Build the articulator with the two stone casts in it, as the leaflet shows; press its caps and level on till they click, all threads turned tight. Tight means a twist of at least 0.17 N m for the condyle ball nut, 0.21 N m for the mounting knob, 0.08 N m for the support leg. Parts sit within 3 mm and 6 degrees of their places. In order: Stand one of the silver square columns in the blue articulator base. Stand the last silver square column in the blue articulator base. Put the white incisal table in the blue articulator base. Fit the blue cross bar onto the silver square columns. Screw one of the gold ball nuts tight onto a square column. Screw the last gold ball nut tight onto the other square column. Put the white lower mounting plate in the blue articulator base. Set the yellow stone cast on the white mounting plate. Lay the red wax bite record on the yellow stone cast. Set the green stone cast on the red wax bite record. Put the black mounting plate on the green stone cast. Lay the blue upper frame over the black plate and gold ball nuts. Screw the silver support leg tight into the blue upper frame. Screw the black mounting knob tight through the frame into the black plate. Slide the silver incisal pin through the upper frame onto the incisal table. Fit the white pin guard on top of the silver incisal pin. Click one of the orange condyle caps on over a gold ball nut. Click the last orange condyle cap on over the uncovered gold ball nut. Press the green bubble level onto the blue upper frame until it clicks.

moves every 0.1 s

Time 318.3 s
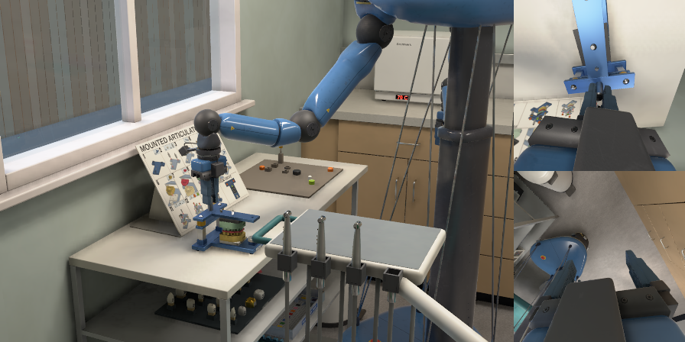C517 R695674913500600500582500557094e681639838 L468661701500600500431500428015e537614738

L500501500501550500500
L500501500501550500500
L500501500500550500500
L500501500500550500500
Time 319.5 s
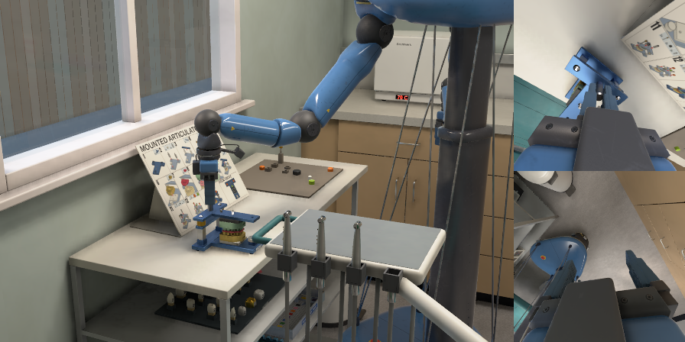C517 R695674913500600500582500557094e681639838 L468661701500600500504500600015e537614738

L500501500500550499500
L500501500500550500500
L500501500500550500500
L500501500500550500500
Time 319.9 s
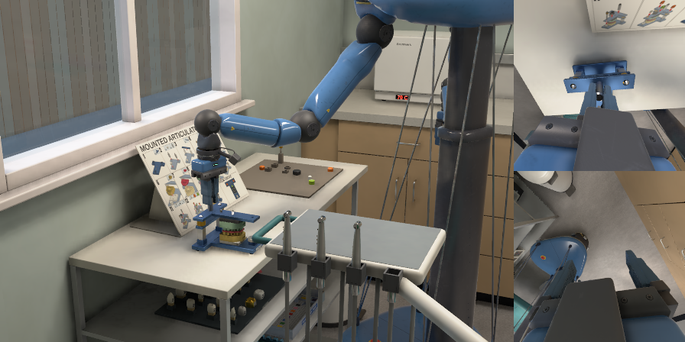C517 R695674913500600500582500557094e681639838 L468661701500600500573500568015e537614738

L500501500500550500500
L500501500500550500500
L500501500500551500500
L500501500500548500500
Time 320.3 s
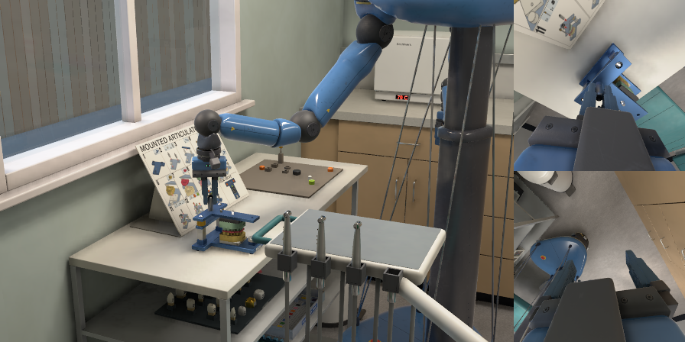C517 R695674913500600500582500557094e681639838 L468661701500600500600500508016e537614738

L500501500500529500500
L500500500500510500500
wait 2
L500500500500500500517
hold
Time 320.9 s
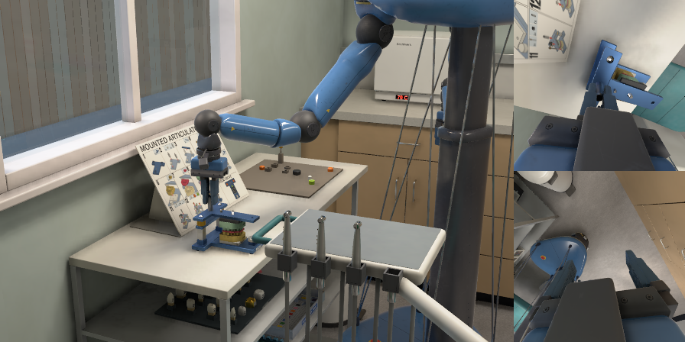C517 R695674913500600500582500557094e681639838 L468661701500600500596500472015e537614738

hold
hold
hold
hold
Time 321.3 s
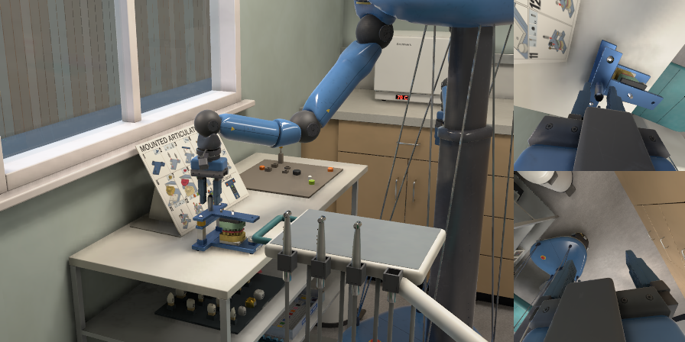C517 R695674913500600500582500557094e681639838 L468662701500600500596500472032e537614738

L500499499
L500492499
L500483500
L500475500
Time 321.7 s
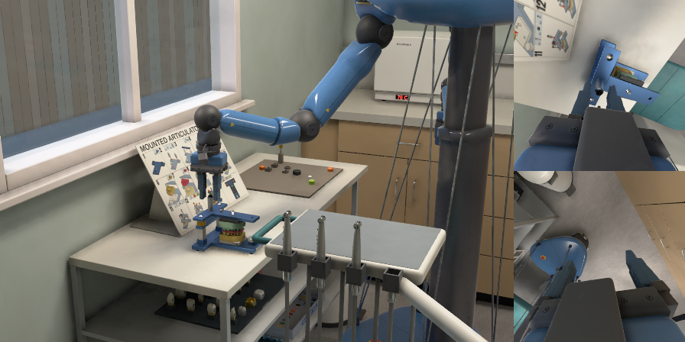C517 R695674913500600500582500557094e681639838 L468656701500600500596500472032e537614738

L500474500
L500489500
L500505500
L500509500
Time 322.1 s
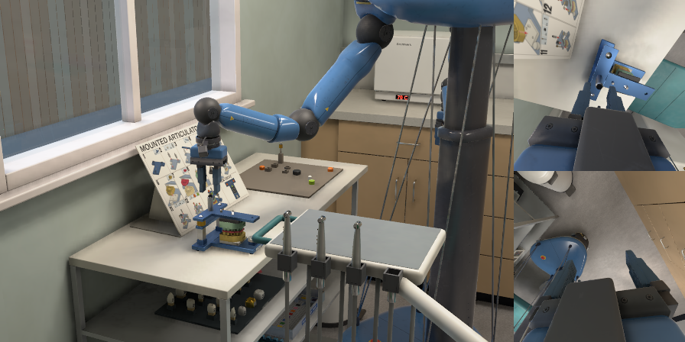C517 R695674913500600500582500557094e681639838 L468653701500600500596500472032e536613738

L500505500
L500502500
hold
hold
R500499500
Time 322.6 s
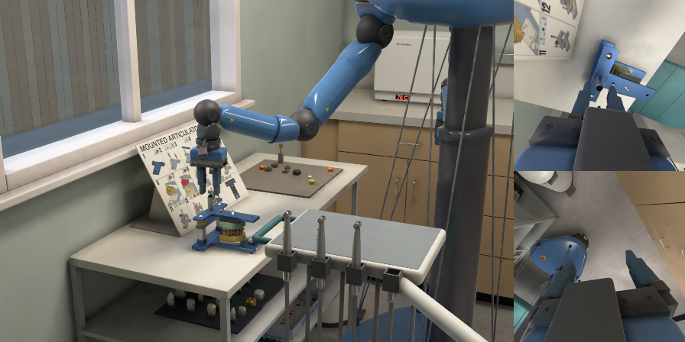C517 R695674913500600500582500557094e681639838 L468654701500600500596500472032e536613738

R500495500e500495500 L500495500e500495500
R500488500e500488500 L500487500e500487500
R500483500e500482500 L500482500e500482500
R500484500e500483500 L501484500e500483500
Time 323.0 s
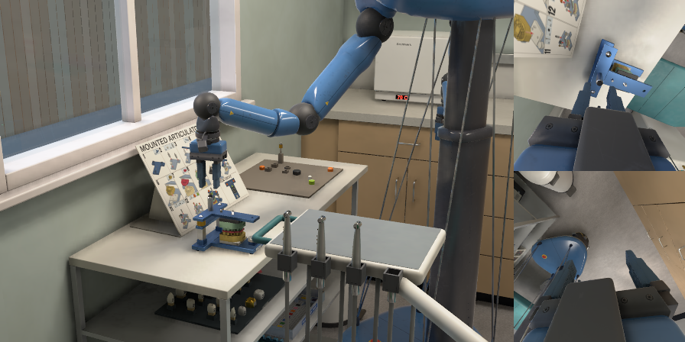C517 R695669913500600500582500557094e681634838 L467649701500600500596500472032e536608738

R500490500e500489500 L501490500e500490500
hold
hold
hold
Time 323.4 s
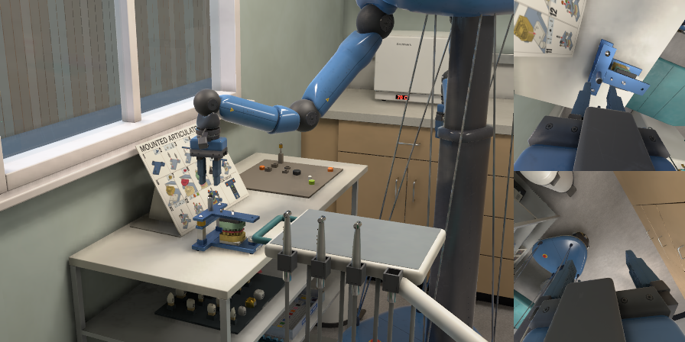C517 R695666913500600500582500557094e681631838 L468647701500600500596500472032e536606738

hold
hold
L501501508500501500513
L502503518
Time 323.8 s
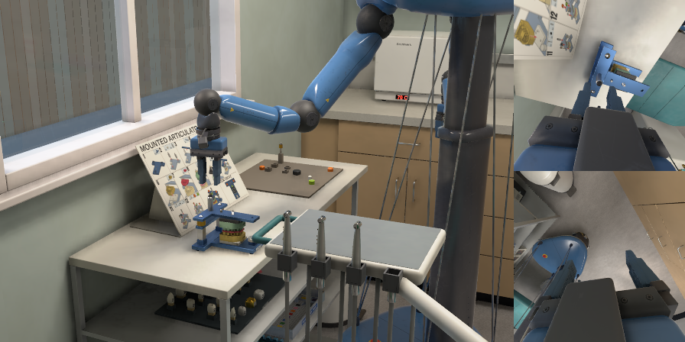C517 R695666913500600500582500557094e681631838 L468647703500600500596500471032e536607739

L504506531500501500500
L505508541500502500500
L506510548500503500500
R501500500 L507511551500503500500
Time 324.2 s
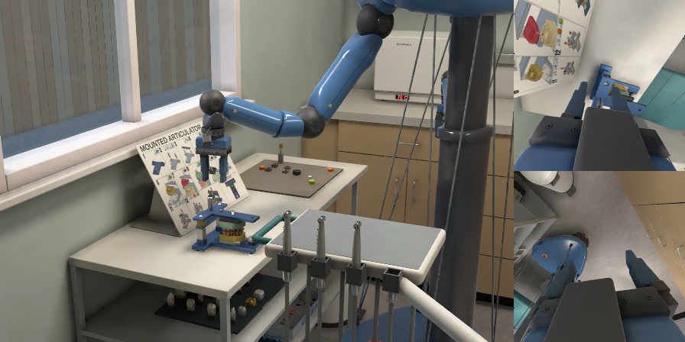C517 R695666913500600500582500557094e681631838 L470651722500600499595500468045e541614748

L508511551500503500500
L507510551501503500500
L508511551501503499500
L509511551500503499500
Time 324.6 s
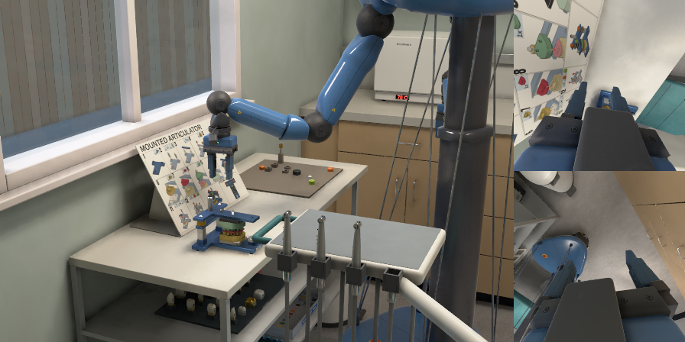C517 R695666913500600500582500557094e682631838 L473656742500600500593500464045e548620759

L510510550500503500500
L512510550501504500500
L514511549501503500500
L516511549501503500500
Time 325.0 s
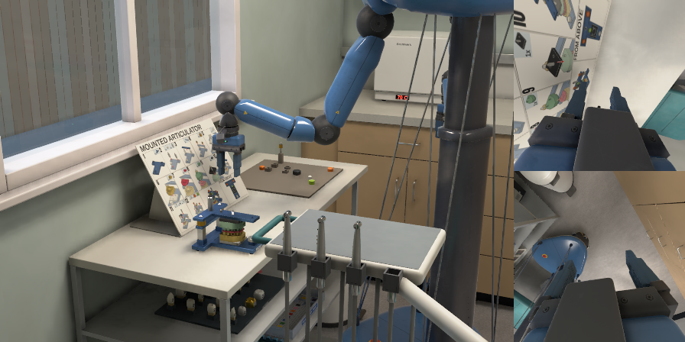C517 R695666913500600500582500557094e681631838 L480661768500600500591500459045e555624767

L518510549501503500500
L519510548500503500500
L521510547500503500500
L522510546501503500500
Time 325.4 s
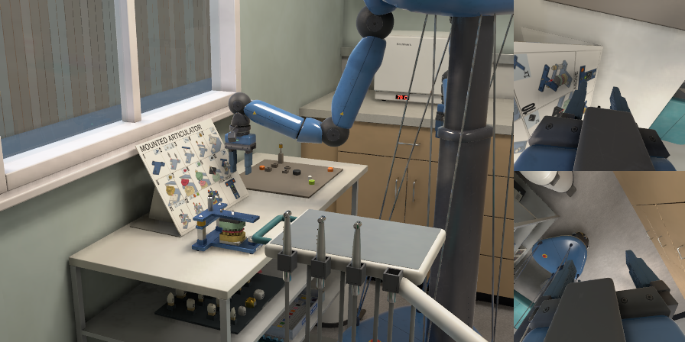C517 R695666913500600500582500557094e682631838 L487665787500600499590500455045e563627773

L524510546501503500500
L525510545501503500500
L527510544500503499500
L528509543500503499500
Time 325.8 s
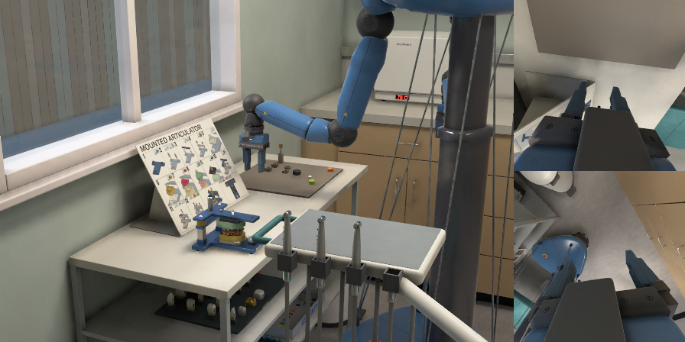C517 R695666913500600500582500557094e682631838 L499670807500600499587500451045e570629777

L530509542501503500500
L531509542501502500500
L532509541501502500500
L532509541501503500500
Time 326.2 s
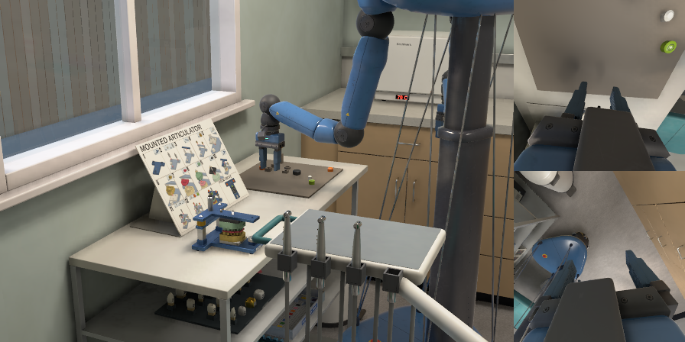C517 R695666913500600500582500557094e682631838 L513674826500600500585500448045e576629780

L532509540500503499500
L532509540500503499500
L531509541501503500500
L530509539501502500500
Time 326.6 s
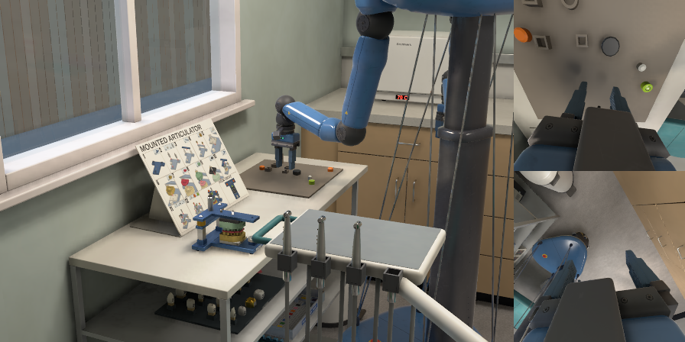C517 R695666913500600500582500557094e682631838 L527678844500600499583500444045e578629784

L527507534501502500500
L522505528
L515503520501501499500
L509503512
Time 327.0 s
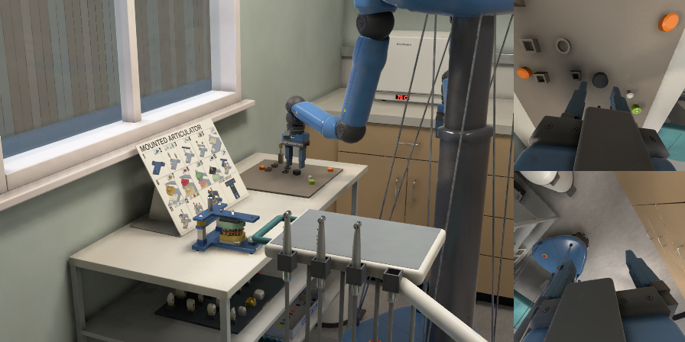C517 R695666913500600500582500557094e682631838 L538681857500600500582500442045e579628789

L505502507
L502500503500501500500
hold
hold
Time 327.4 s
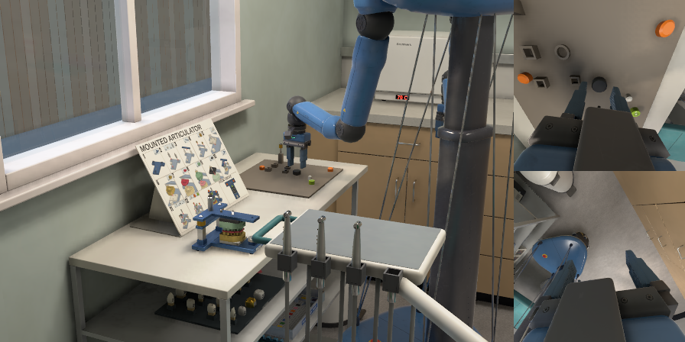C517 R695666913500600500582500557094e682631838 L539681858500600500581500442045e579628790

L500506500501497500500
L500513500501495500500
L501514500500496500500
L500510500
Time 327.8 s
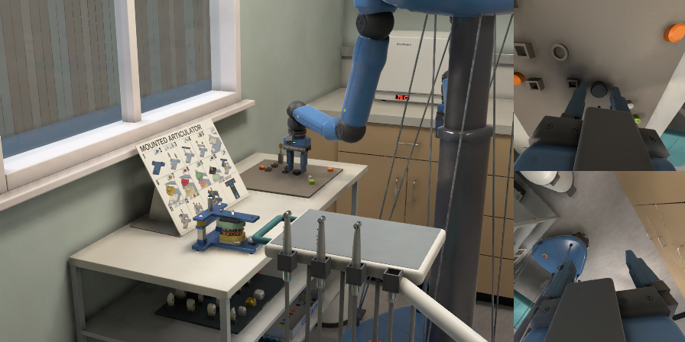C517 R695666913500600500582500557094e682631838 L539686858500600500584500446045e579628789

L500505500
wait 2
L500500500500500500460
L500500500500500500460
L500499500500500500460
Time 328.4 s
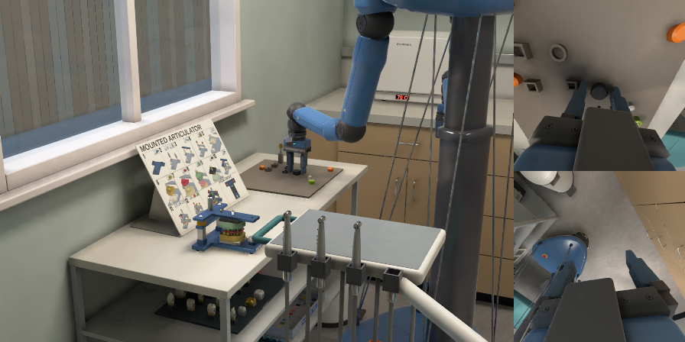C517 R695666913500600500582500557094e682631838 L539687859500600500584500446045e579628789

hold
L500500499500500500467
hold
L500500500
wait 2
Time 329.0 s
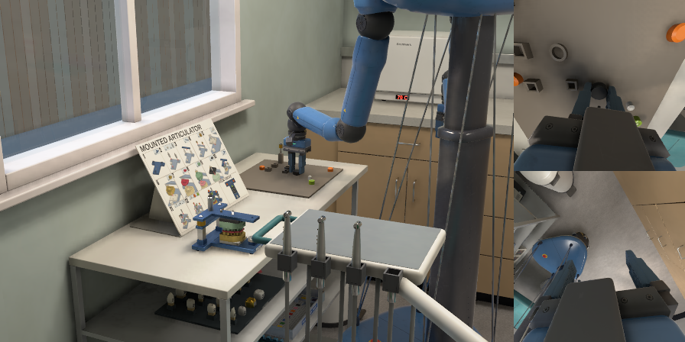C517 R695666913500600500582500557094e682631838 L539687858500600500584500446031e579628789

hold
hold
L500491500
L499482498
L496473490501495501500
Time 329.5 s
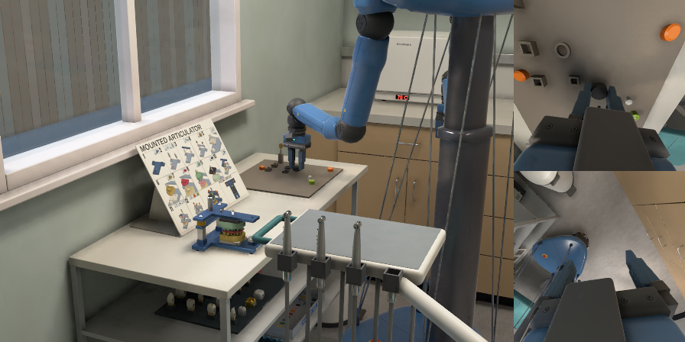C517 R695666913500600500582500557094e682631838 L538683858500600500584500446031e579628789

L493467479503490502500
L488472466504484504500
L484481456505479505500
L482488451506476505500
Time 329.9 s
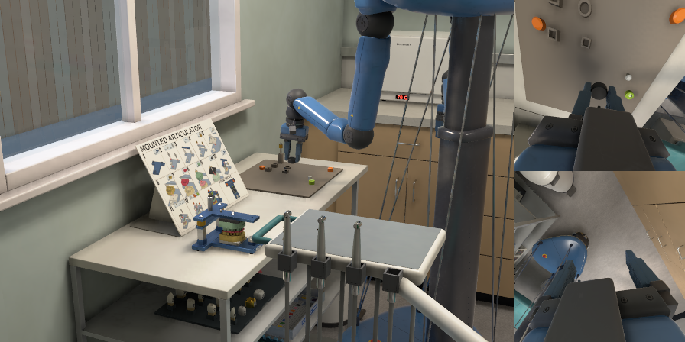C517 R695666913500600500582500557094e681631838 L532670842493599508596509472031e584631778

L482492449506475504500
L482493448505475504500
L481493448504475503500
L481494448503475503500
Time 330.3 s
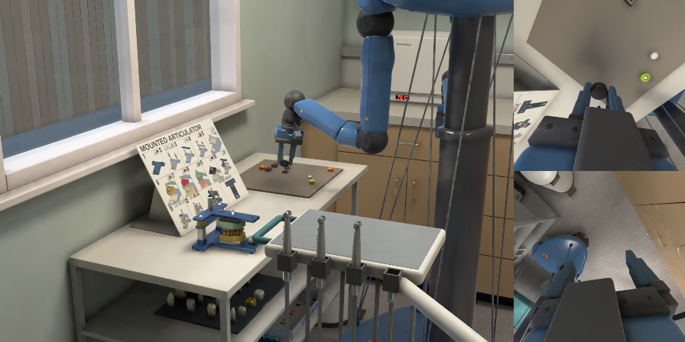C517 R695666913500600500582500557094e681631838 L524667819484598511598514510031e594631767

L482494448503475502500
L482493448503475502500
L482493447502475501500
L482494447501475501500
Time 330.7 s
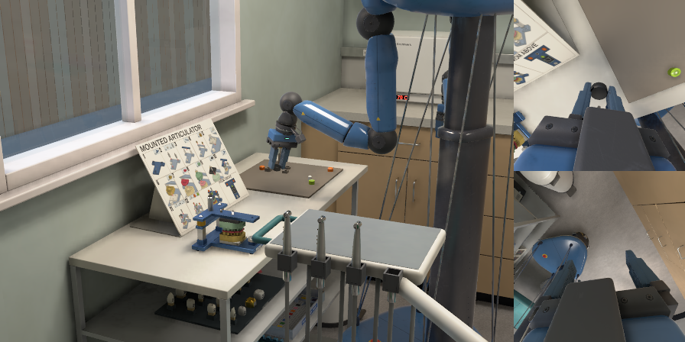C517 R695666913500600500582500557094e682631838 L516664796479597509587515547031e600631765

L482494447501475501500
L482494447501475500500
L482493446501475500500
L483493446501475499500
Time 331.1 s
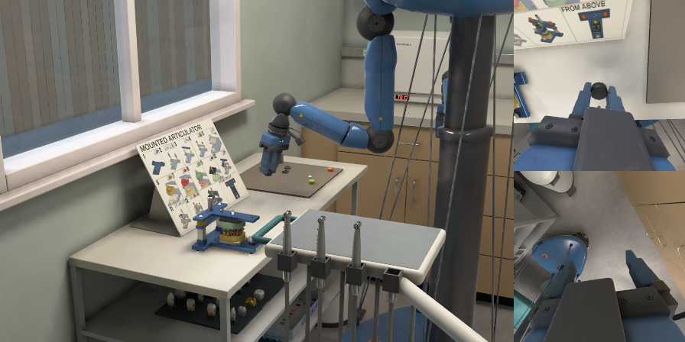C517 R695666913500600500582500557094e682631838 L509661772477597503563513576031e598631768

L483494447501476499500
L483494447501476499500
L483493447502475498500
L483493447502475497500
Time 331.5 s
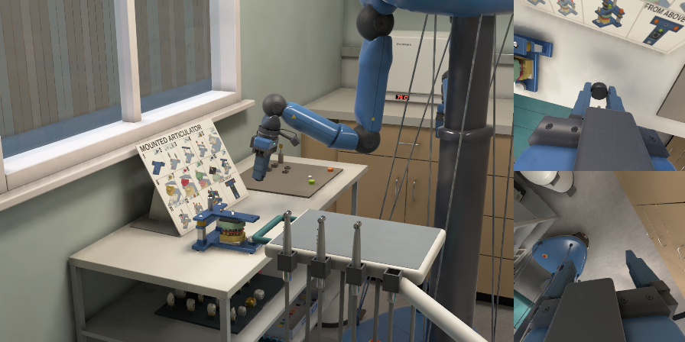C517 R695666913500600500582500557094e682631838 L501658749479598498531508595031e587631767

L484494447502475497500
L484494447503475497500
L484493447503475496500
L484493447503475495500
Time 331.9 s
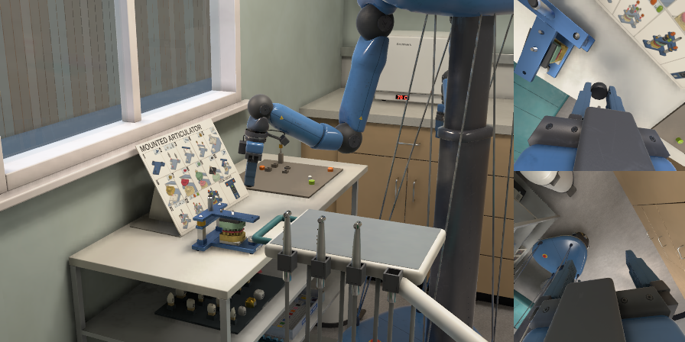C517 R695666913500600500582500557094e681631838 L494655726486599496494503600031e572629760

L484493448503476495500
L485493449503476495500
L486493451503476495500
L488493457502479495500
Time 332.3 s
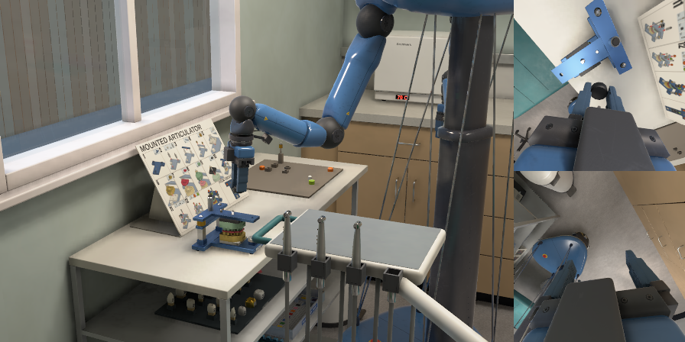C517 R695666913500600500582500557094e681631838 L487653704495600498458499591031e556621746

L490494464502483496500
R500500500 L492496475501488497500
L495497484501492498500
L498498491500496499500
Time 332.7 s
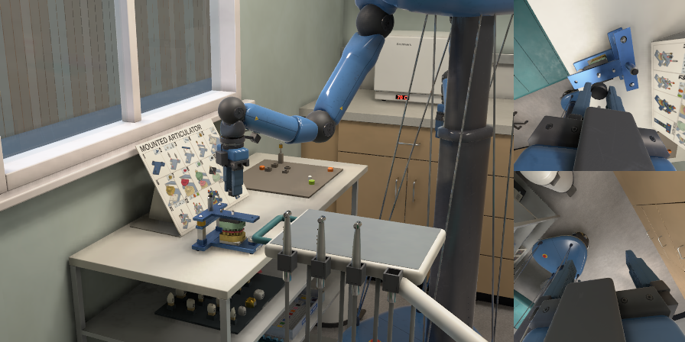C517 R695666913500600500582500557094e681631838 L485651694500600500444500583031e548614738

L499499496500498500500
hold
hold
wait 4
L499500501
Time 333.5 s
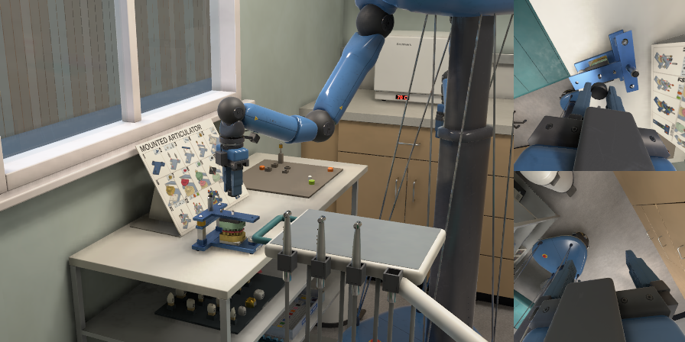C517 R695666913500600500582500557094e681631838 L484651693500600500443500582031e547614737

hold
L500499500
hold
L500501500
L500506499
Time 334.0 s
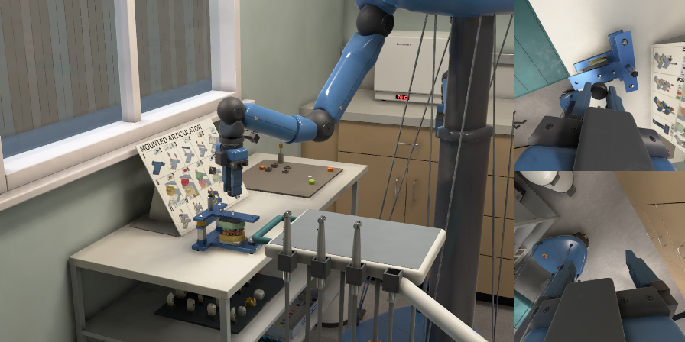C517 R695666913500600500582500557094e681631838 L484651693500600500443500582031e547614737

L500511499
L499516499
L499519499
L500515500
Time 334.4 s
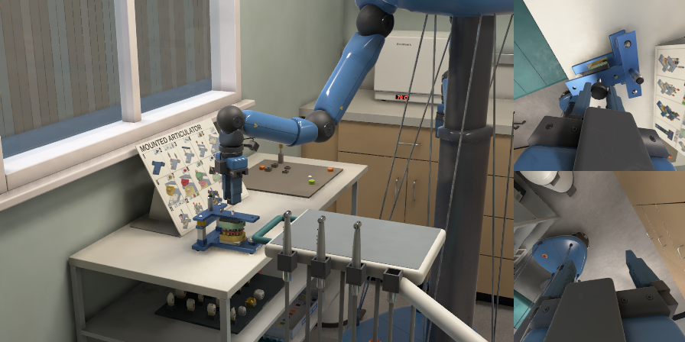C517 R695666913500600500582500557094e681631838 L484658693500600500443500582031e548614737

L500509500499500500500
L500505500
L500504500
L501504500
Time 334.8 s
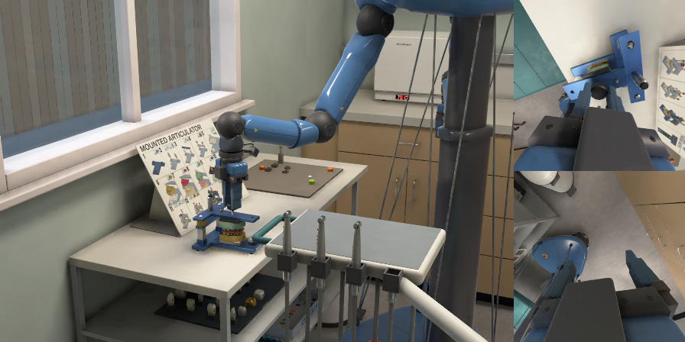C517 R695666913500600500582500557094e681631838 L484661693500600500443500582031e549615738

L501505500
L500505500
L500505500
hold
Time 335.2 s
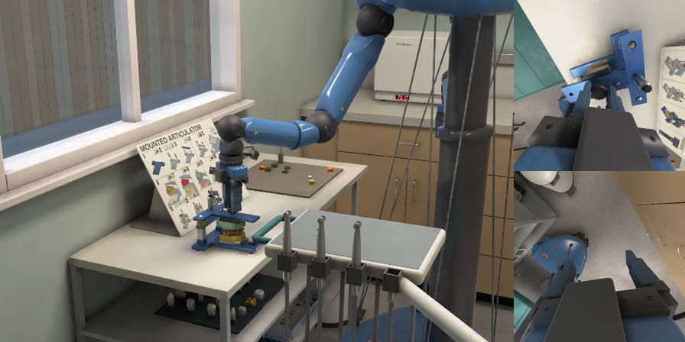C517 R695666913500600500582500557094e681631838 L484663693500600500443500582031e549615738

hold
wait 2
L500501500
L500502500500504500500
L500502500500523500500
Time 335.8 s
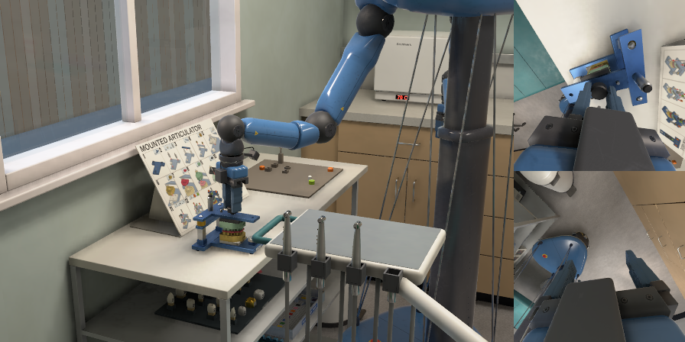C517 R695666913500600500582500557094e681631838 L484664693500600500445500583031e549615738

L500502500500542499500
L500502500500551499500
L500502500500553500500
L500502500500553500500
